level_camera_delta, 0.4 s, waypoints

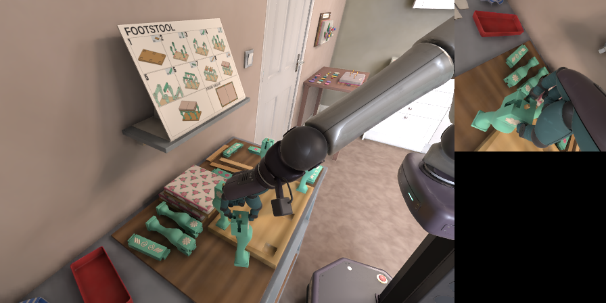R 37 420 363, 8 99 12, -97 5 24, 19, tips 14 23 124, 18 69 126, 7 45 63, -10 43 56, -22 42 51. Base. Camera 659, 1 55 84, 100 -1 0

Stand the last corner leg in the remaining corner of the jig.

R526495514499540502485t507535487i503467486m500500500r500500500l500500500
